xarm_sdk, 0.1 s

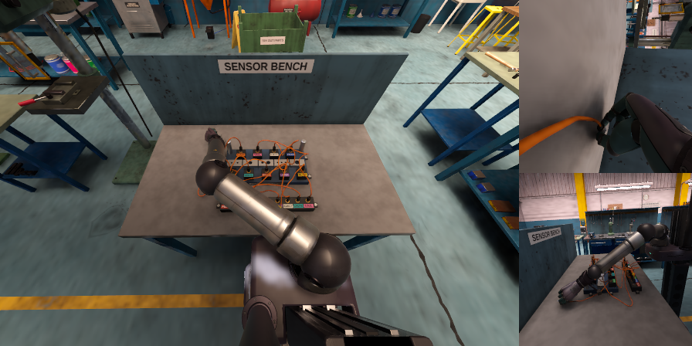R 738 397 12, 71 -31 -64, 40 92 0, 4, tips 15 33 124, 16 59 125, 6 44 67, -10 40 60, -21 39 55. Base. Head 0 57. Camera 12 156 763, 54 0 -84, 0 -100 0
arm.set_servo_cartesian([737.9, 397.5, 12.2, 179.9, 50.5, 156.2])
arm.set_gripper_position(32)
arm.move_thumb(15.1, 33.0, 123.6)
arm.move_index(15.9, 59.2, 125.1)
arm.move_middle(6.4, 44.0, 67.5)
arm.move_ring(-9.8, 40.3, 59.8)
arm.move_little(-21.2, 39.3, 54.5)
base.move(0.0, 0.0, 0.0)
head.move(0.0, 57.3)

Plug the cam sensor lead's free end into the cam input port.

arm.set_servo_cartesian([738.0, 397.5, 14.5, 180.0, 50.5, 156.2])
arm.set_gripper_position(0)
arm.move_thumb(16.1, 39.0, 122.2)
arm.move_index(16.9, 52.7, 123.1)
arm.move_middle(6.3, 43.9, 65.8)
arm.move_ring(-9.8, 40.9, 58.0)
arm.move_little(-21.2, 40.3, 52.8)
base.move(0.0, 0.2, 0.0)
